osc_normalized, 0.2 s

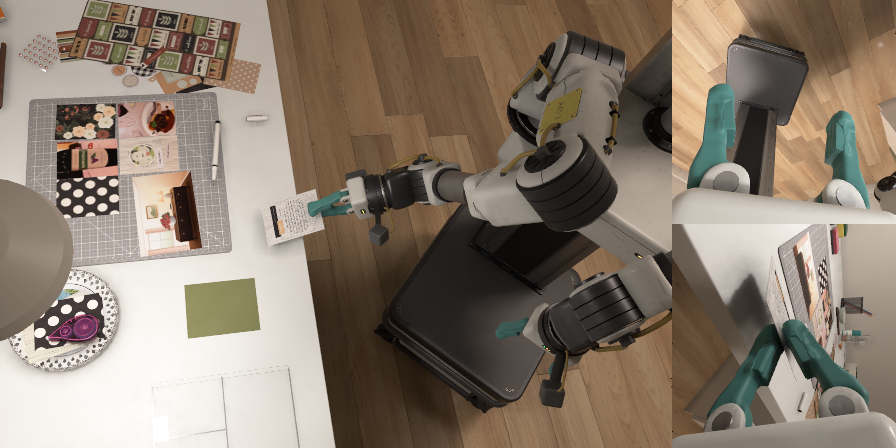R 366 -398 59, 66 -65 -38, 27 -26 93, 0. L 403 -14 177, 0 0 -100, 0 -100 0, 72. Camera 795 -218 963, -43 -14 -89, -57 80 15

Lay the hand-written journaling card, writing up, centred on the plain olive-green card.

[0.072, -0.003, 0.013, 0.000, 0.000, 0.000, 1.00, 0.000, 0.000, 0.000, 0.000, 0.000, 0.000, -1.00]
